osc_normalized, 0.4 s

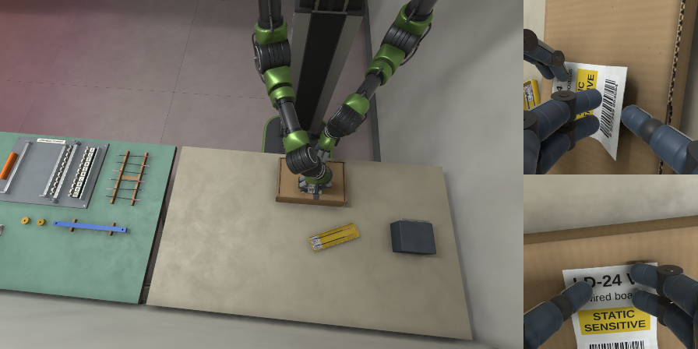R 504 1 96, 5 1 -100, -1 -100 -1, 29, tips 0 -23 144, 12 23 145, -12 23 145. L 413 3 111, 54 -25 -80, -83 -1 -56, 15, tips 0 17 145, 12 -15 146, -12 -16 147. Base. Camera 803 -155 995, -35 -4 -94, -9 100 -1

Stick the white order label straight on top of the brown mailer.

[-0.001, 0.000, -0.002, 0.000, 0.000, 0.000, 0.40, 0.000, 0.000, 0.000, 0.000, 0.000, 0.000, 0.000, 0.000, 0.000, -0.044, 0.000, -0.008, 0.000, 0.000, 0.000, 0.75, 0.000, 0.000, 0.000, 0.000, 0.000, 0.000, 0.000, 0.000, 0.000, 0.000, 0.000, 0.000]
